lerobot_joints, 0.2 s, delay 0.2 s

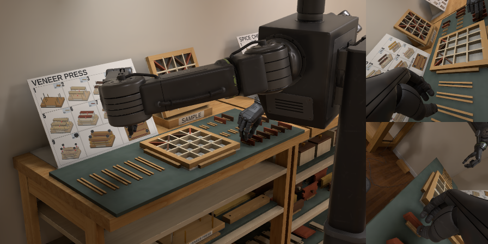R joints 34 89 -81 116 130 -20 -99, 329 -305 39, 20 5 -98, 26 96 11, 12, tips 12 27 105, 20 52 105, 5 52 105, -8 33 56, -18 33 51. L joints 77 48 -89 103 84 -47 -7, 519 108 164, 0 0 -100, -49 87 0, 13, tips 13 -27 105, 20 -52 106, 5 -52 105, -8 -34 56, -18 -33 50. Torso joints 830. Base. Camera -320 1216 705, 48 -80 -35, -86 -51 0
{"right_j1.pos": 34.4, "right_j2.pos": 89.0, "right_j3.pos": -81.4, "right_j4.pos": 115.9, "right_j5.pos": 129.8, "right_j6.pos": -19.8, "right_j7.pos": -98.6, "right_grip.pos": 15, "right_thumb_x.pos": 12.2, "right_thumb_y.pos": 27.1, "right_thumb_z.pos": 104.9, "right_index_x.pos": 19.6, "right_index_y.pos": 51.9, "right_index_z.pos": 105.0, "right_middle_x.pos": 5.0, "right_middle_y.pos": 51.6, "right_middle_z.pos": 105.3, "right_ring_x.pos": -8.5, "right_ring_y.pos": 33.4, "right_ring_z.pos": 55.7, "right_little_x.pos": -18.2, "right_little_y.pos": 33.1, "right_little_z.pos": 50.5, "left_j1.pos": 76.7, "left_j2.pos": 48.1, "left_j3.pos": -88.6, "left_j4.pos": 102.7, "left_j5.pos": 83.6, "left_j6.pos": -46.8, "left_j7.pos": -7.3, "left_grip.pos": 16, "left_thumb_x.pos": 12.8, "left_thumb_y.pos": -26.9, "left_thumb_z.pos": 104.8, "left_index_x.pos": 20.0, "left_index_y.pos": -52.3, "left_index_z.pos": 105.7, "left_middle_x.pos": 5.3, "left_middle_y.pos": -52.1, "left_middle_z.pos": 105.3, "left_ring_x.pos": -8.3, "left_ring_y.pos": -34.2, "left_ring_z.pos": 55.6, "left_little_x.pos": -18.1, "left_little_y.pos": -33.2, "left_little_z.pos": 49.7, "t1.pos": 830.4, "forward.pos": 0.0, "left.pos": 0.0, "turn_left.pos": 0.0}

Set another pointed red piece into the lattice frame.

{"right_j1.pos": 33.7, "right_j2.pos": 87.9, "right_j3.pos": -81.7, "right_j4.pos": 114.7, "right_j5.pos": 130.8, "right_j6.pos": -19.1, "right_j7.pos": -100.4, "right_grip.pos": 15, "right_thumb_x.pos": 12.2, "right_thumb_y.pos": 27.2, "right_thumb_z.pos": 104.9, "right_index_x.pos": 19.3, "right_index_y.pos": 51.7, "right_index_z.pos": 105.0, "right_middle_x.pos": 4.9, "right_middle_y.pos": 50.9, "right_middle_z.pos": 104.7, "right_ring_x.pos": -8.5, "right_ring_y.pos": 33.3, "right_ring_z.pos": 55.6, "right_little_x.pos": -18.1, "right_little_y.pos": 33.1, "right_little_z.pos": 50.6, "left_j1.pos": 76.7, "left_j2.pos": 48.1, "left_j3.pos": -88.6, "left_j4.pos": 102.7, "left_j5.pos": 83.6, "left_j6.pos": -46.8, "left_j7.pos": -7.3, "left_grip.pos": 16, "left_thumb_x.pos": 13.0, "left_thumb_y.pos": -27.2, "left_thumb_z.pos": 104.8, "left_index_x.pos": 20.0, "left_index_y.pos": -52.3, "left_index_z.pos": 105.7, "left_middle_x.pos": 5.3, "left_middle_y.pos": -52.2, "left_middle_z.pos": 105.3, "left_ring_x.pos": -8.3, "left_ring_y.pos": -34.3, "left_ring_z.pos": 55.2, "left_little_x.pos": -18.0, "left_little_y.pos": -33.2, "left_little_z.pos": 49.6, "t1.pos": 830.4, "forward.pos": 0.0, "left.pos": -0.1, "turn_left.pos": 0.0}
